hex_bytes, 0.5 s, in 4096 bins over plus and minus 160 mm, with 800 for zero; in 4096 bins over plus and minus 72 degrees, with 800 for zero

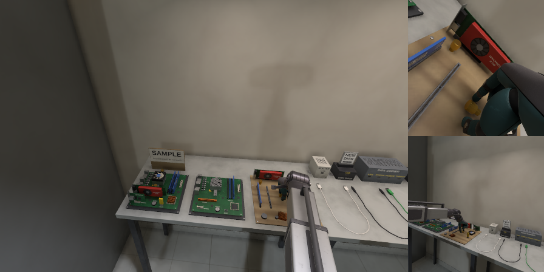R 389 765 690, 9 100 -1, 10 1 100, 12, tips 15 26 122, 15 71 123, 6 36 85, -9 31 76, -18 31 68. Base. Camera 782, 0 52 85, 100 0 0

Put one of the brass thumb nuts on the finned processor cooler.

81980E80580B5D4803DE08008008008008008008008008007FF8048137FC805801800800800
